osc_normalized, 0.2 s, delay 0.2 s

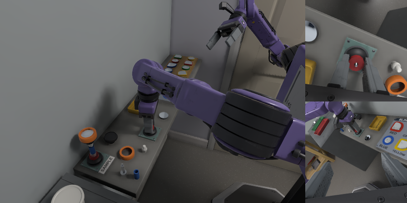R 355 -287 235, 47 73 -49, 61 -67 -43, 94. L 568 28 35, 0 1 -100, -5 100 1, 28. Base. Camera 436 521 518, 19 -78 -59, -97 -23 -1

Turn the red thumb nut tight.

[0.000, 0.000, 0.000, 0.000, 0.000, 0.000, -1.00, 0.000, 0.000, 0.000, 0.000, 0.000, 0.000, 0.53, 0.000, 0.000, 0.000]
